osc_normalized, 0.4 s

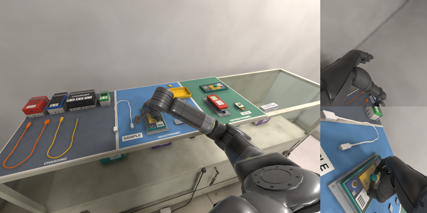R 487 -272 20, 7 -31 -95, 99 12 3, 10, tips 17 30 105, 18 64 107, 6 45 63, -10 42 56, -22 42 51. L 409 407 377, 80 -59 0, -59 -80 -5, 96, tips 15 12 123, 21 -106 124, 4 -106 125, -13 -107 122, -28 -104 102. Base. Head -32 39. Camera 62 -44 470, 66 -41 -62, -52 -85 0

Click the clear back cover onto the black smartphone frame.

[-0.003, 0.002, -0.058, 0.000, 0.000, 0.000, 1.00, 0.000, 0.000, 0.000, 0.000, 0.000, 0.000, 0.000, 0.000, 0.000, 0.000, 0.000, 0.000, 0.000, 0.000, 0.000, -0.008, 0.002, 0.002, 0.000, 0.000, 0.000, -1.00, 0.000, 0.000, 0.000, 0.000, 0.000, 0.000, 0.000, 0.000, 0.000, 0.000, 0.000, 0.000, 0.000, 0.000, 0.000, 0.000, 0.000, 0.000, 0.000, 0.000]
